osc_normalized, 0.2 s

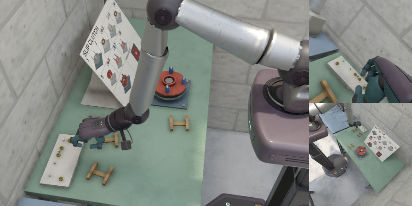R 651 54 946, 37 3 -93, 89 27 37, 15, tips 17 25 106, 18 65 107, 6 44 74, -9 40 66, -21 39 59. Base. Camera 308 679 1875, 11 -68 -73, -99 -16 0

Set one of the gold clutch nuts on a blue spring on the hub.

[0.099, 0.135, -0.061, -0.007, 0.084, 0.052, 0.74, 0.001, 0.026, -0.001, 0.000, 0.000, 0.000, 0.000, 0.000, 0.000, 0.000, 0.000, 0.000, 0.000, 0.000, 0.000, 0.000, 0.000, 0.000]
